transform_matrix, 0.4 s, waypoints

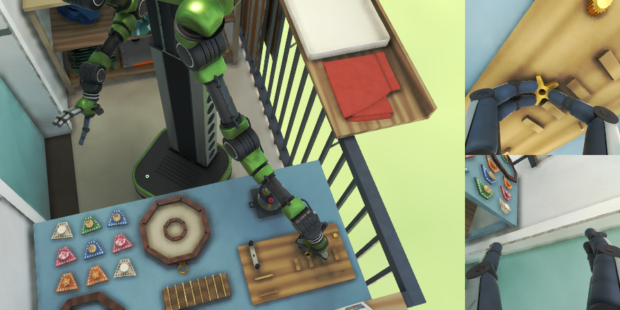R 391 -168 226, 99 7 -15, 16 -26 95, 126, tips 0 -75 146, 12 74 147, -12 74 147. L 262 804 14, 0 0 -100, 11 99 0, 14, tips 0 16 129, 12 -15 131, -12 -15 130. Base. Camera 811 724 1674, -40 -20 -89, -51 86 3
right matrix: -0.027 0.158 0.987 0.391 0.965 -0.255 0.067 -0.168 0.262 0.954 -0.145 0.226; gripper: 0.126; thumb: 0.000 -0.075 0.146; index: 0.012 0.074 0.147; middle: -0.012 0.074 0.147
left matrix: -0.994 0.110 0.002 0.262 0.110 0.994 0.002 0.804 -0.002 0.002 -1.000 0.014; gripper: 0.014; thumb: 0.000 0.016 0.129; index: 0.012 -0.015 0.131; middle: -0.012 -0.015 0.130
base: 0.000 0.000 0.000

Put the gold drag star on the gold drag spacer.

right matrix: -0.027 0.158 0.987 0.391 0.964 -0.256 0.067 -0.168 0.264 0.954 -0.145 0.226
left matrix: -0.994 0.110 0.002 0.262 0.110 0.994 0.002 0.803 -0.002 0.002 -1.000 0.024; gripper: 0.000; thumb: 0.000 0.011 0.127; index: 0.012 -0.011 0.129; middle: -0.012 -0.012 0.129
